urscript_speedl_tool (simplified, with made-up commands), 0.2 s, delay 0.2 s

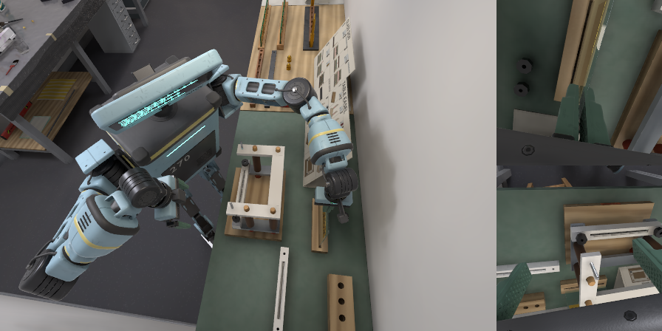R -256 712 305, 19 97 18, -12 -16 98, 110. L 196 899 355, -4 100 0, -99 -4 13, 4. Base. Camera 1084, -8 85 52, 100 9 0

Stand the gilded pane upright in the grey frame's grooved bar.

right: speedl(in_tool([0.000, 0.000, 0.000, 0.00, 0.00, 0.00]), a=5)
right: rq_move(0)
left: speedl(in_tool([-0.104, 0.091, -0.232, 0.00, 0.00, 0.00]), a=5)
left: rq_move(254)
set_base([0.000, 0.000, 0.00])
